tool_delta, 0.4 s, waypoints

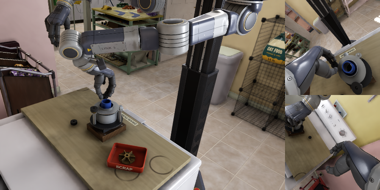R -313 294 923, 0 100 0, -30 0 -96, 46, tips 15 17 124, 23 77 125, 6 77 125, -10 40 66, -22 39 59. L -111 422 730, 0 100 0, -64 0 -77, 18, tips 15 -30 124, 24 -63 125, 6 -63 125, -10 -43 56, -22 -42 51. Base. Camera 567, 4 49 87, 100 -7 0

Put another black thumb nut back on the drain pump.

R501501500500500500501t500500500i500500500m500501500r500500500l500500500 L501501498500499409508t500504500i500497500m500497500r500500500l500500500 B500500500
